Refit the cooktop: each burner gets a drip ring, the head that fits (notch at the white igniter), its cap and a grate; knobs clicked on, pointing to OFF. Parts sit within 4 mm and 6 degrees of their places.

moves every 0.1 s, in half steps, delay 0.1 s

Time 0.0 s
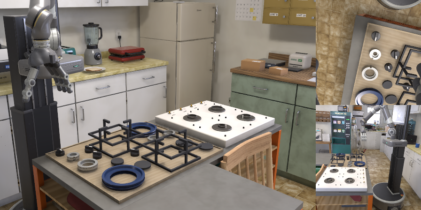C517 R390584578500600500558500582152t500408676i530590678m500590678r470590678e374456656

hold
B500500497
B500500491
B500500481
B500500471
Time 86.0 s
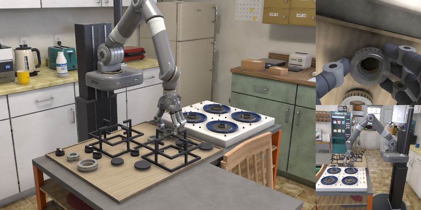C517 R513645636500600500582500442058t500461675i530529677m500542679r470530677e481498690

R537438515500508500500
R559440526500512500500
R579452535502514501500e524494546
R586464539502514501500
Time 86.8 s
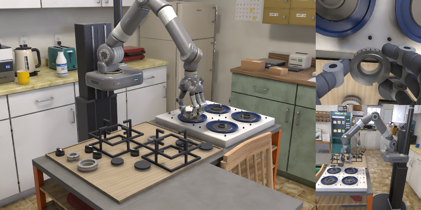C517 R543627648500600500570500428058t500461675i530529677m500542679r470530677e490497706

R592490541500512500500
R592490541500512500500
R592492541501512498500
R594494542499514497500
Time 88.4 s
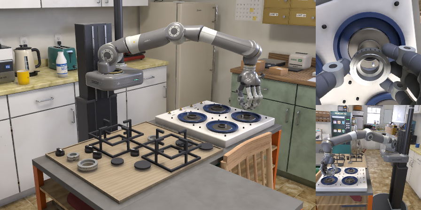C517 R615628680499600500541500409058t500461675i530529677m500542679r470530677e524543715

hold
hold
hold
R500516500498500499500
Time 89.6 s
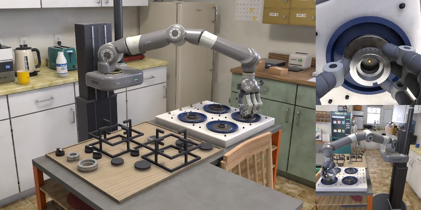C517 R615637681502600499541498409058t500461675i530529677m500542679r470530677e525544715

R500510500
hold
hold
R500500500
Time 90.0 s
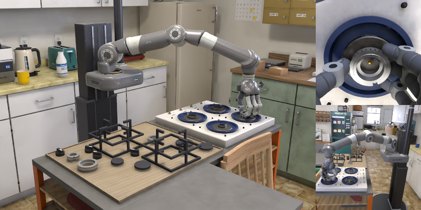C517 R615639681502600499541498409058t500461675i530529677m500542679r470530677e525544715

hold
Rt500514497i500496499m500486497r500494499
R498502499t500505500i500499500m500495500r500498500
Rt500499500i500501500m500501500r500501500
Rt500498500i500502500m500502500r500502500
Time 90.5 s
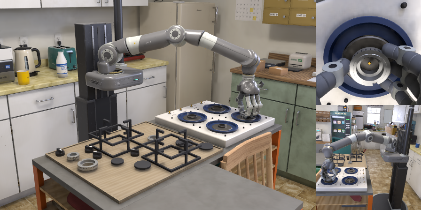C517 R615639681502600499541498409061t500459676i530529677m500544679r470531677e525544715

Rt500497500i500504500m500503500r500504500
R500502500t500496500i500505500m500504500r500504500
Rt500490500i500518501m500509500r500514501
Rt500492500i500515501m500506500
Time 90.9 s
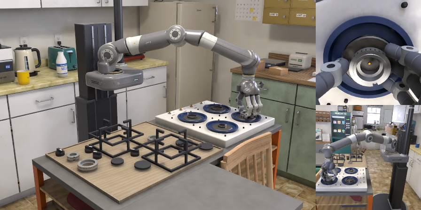C517 R615639681502600499541498409074t500453676i530541678m500550679r470541678e525545715

Rt500495500m500501499r500510500
Rm500497499
R500498500t500505500i500495500r500495500
R500482500i500495500m500495500r500495500
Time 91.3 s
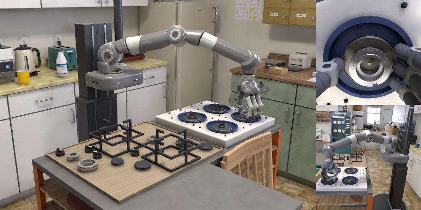C517 R615639681502600499541498409075t500451676i530546678m500549678r470546678e525545715

R497464498t500505500i500495500m500495500r500495500
R483444490500494500500t500503500m500495500
R461432479500488500500t500501500i500499500m500499500r500499500
R439438466500484500500t500504500i500498500m500499500r500498500e465412505
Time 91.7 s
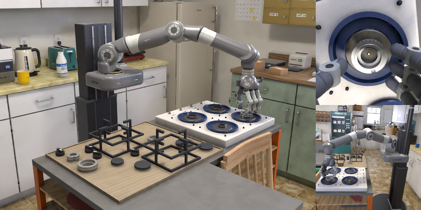C517 R611628678502600499545498411065t500456676i530542678m500544678r470542678e521534716

R420454458500482500500t500501500i500499500m500497500r500499500
R412470453501482503500t500503500i500498500m500498500r500498500
R409478449501482503500t500499500i500500499m500498500r500501500
R408484451501482503500r500501500
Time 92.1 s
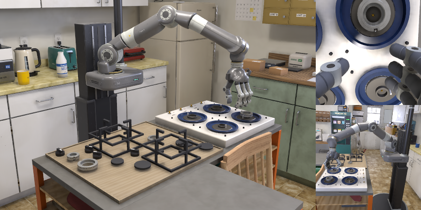C517 R593621668502600499557498418062t500457676i530540678m500542678r470540678e511516714

R408488451501482503500t500499500i500501500m500499500r500501500
R408492451499484502500
R407494450499484502500
R407494450501482503500
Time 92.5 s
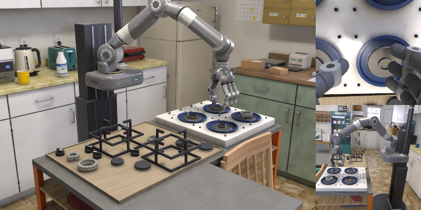C517 R572619657502600499567498426062t500457676i530541678m500542678r470541678e500504710

R407496450501484503500
R407498450502484501500
R407496450502482501500
R408496448499484502500
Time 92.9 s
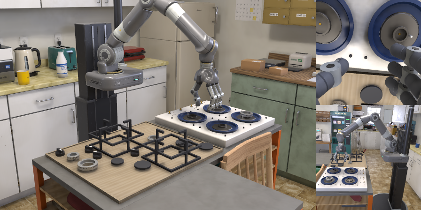C517 R552618646502600500577498436062t500457676i530541678m500542678r470541678e489497704

R408498451499484502500
R408498451499482502500
R407496450501482503500
R407496450501484503500e466488482
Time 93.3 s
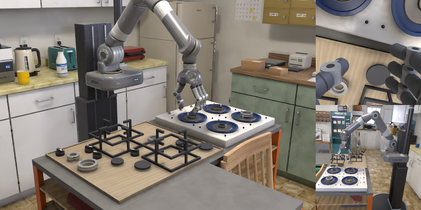C517 R528617634501600500586499448062t500457676i530541678m500542678r470541678e479492699

R409496449500484500500
R408496451500484500500
R407496450499484502500
R407498450499484502500
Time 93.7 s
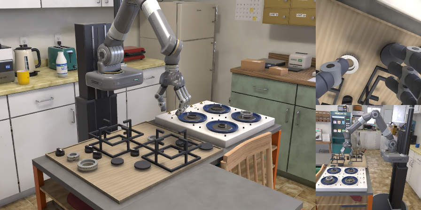C517 R511616624502600500591498458062t500457676i530541678m500542678r470541678e471490695

R408498451501482503500
R408498451502482501500
R408496448500484500500
R407496450499484502500
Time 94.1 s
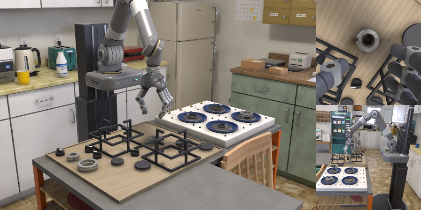C517 R487616612501600501596499472062t500457676i530541678m500542678r470541678e463489689

R408496451499484502500
R408498451500484500500
R407498450500484500500
R407498450499482502500
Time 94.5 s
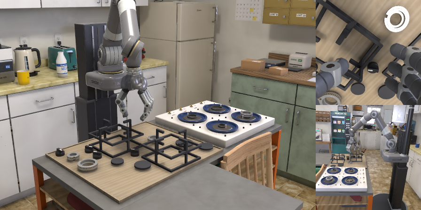C517 R467615601501600501599499485062t500457676i530541678m500542678r470541678e455491683

R408496451499482502500
R408498451499484502500e473514468
R407500450499484502500e472518465
R409504449500484500500e466522464
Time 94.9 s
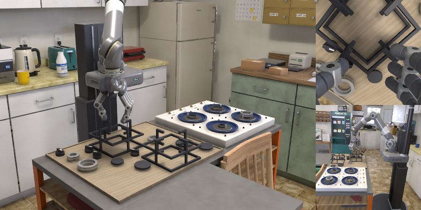C517 R449615592500600501600500497062t500457676i530541678m500542678r470541678e448494675

R408508451500484500500e462526461
R408516451497482501500e462528459
R410522452497482501500
R414534454499482502500
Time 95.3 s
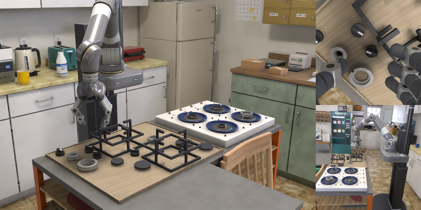C517 R429618581500600501599500511062t500457676i530541678m500542678r470541678e439501666

R420548458499482502500
R437564465498484499500
R456570476498486499500
R475560487497490501500
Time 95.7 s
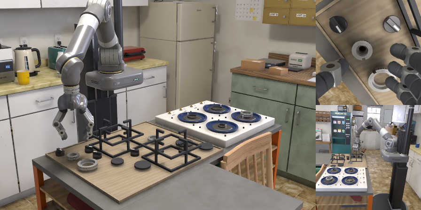C517 R414631573501600501597499523062t500457676i530541678m500542678r470541678e431512656

R491544495
R500522500497498501500
R500506500
hold
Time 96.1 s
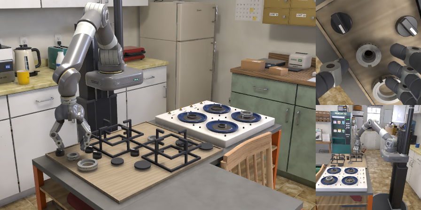C517 R413637572500600500597500526062t500457676i530541678m500542678r470541678e429514654

hold
R502512501
R502526501
R502540501
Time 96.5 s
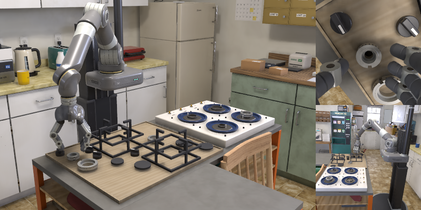C517 R413640573500600500597500526062t500457676i530541678m500542678r470541678e429516653

R502544501
R500536500
R500526500
R500512500500500500500
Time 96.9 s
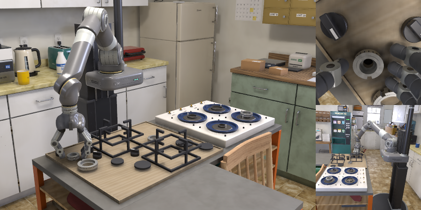C517 R413648573500600500597500526062t500457676i530541678m500542678r470541678e429520650

hold
hold
Rt500508500i500492500m500492500r500492500
Rt500512500i500488500m500488500r500488500
Rt500512500i500488500m500488500r500488500
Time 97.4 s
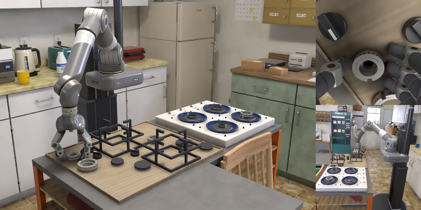C517 R413648573500600500597500526047t500464676i530533678m500534678r470533678e429520650

Rt500512500i500488500m500488500r500488500
Rt500499500i500488500m500500499r500488500
Rt500503499i500500499m500497499r500500499
Rt500510497i500500499m500493498r500500499
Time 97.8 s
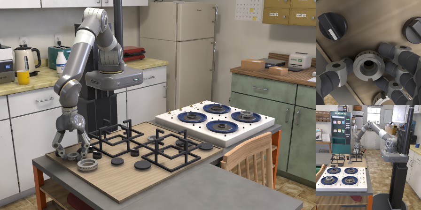C517 R413648573500600500597500526047t500465677i530524678m500535679r470524678e429520650

Rt500518495i500498498m500489498r500498498
Rt500522493i500493498m500486497r500493498
Rt500519494m500483496
Ri500494499m500478495r500494499
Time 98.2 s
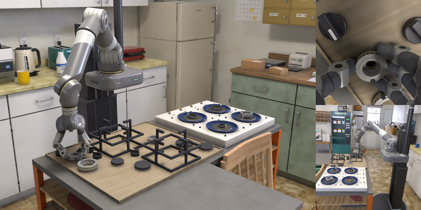C517 R413648573500600500597500526044t500470675i530520676m500537679r470520676e429520650

Rt500517495i500495499
Rr500496499
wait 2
R500490500
R500478500
R503454499
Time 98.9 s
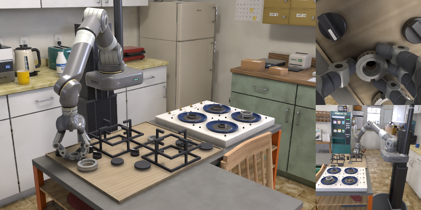C517 R413647573500600500597500525044t500470675i530520676m500537679r470519676e429519651

R504432500
R510412503e515458530
R518402508
R536402517502498501500
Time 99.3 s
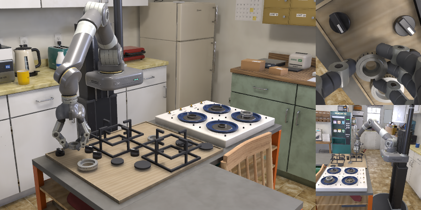C517 R415631573500600500597500526044t500470675i530520676m500537679r470519676e432509658

R553412524502496501500
R574436532503494499500
R589462539503494499500
R598484542500494500500
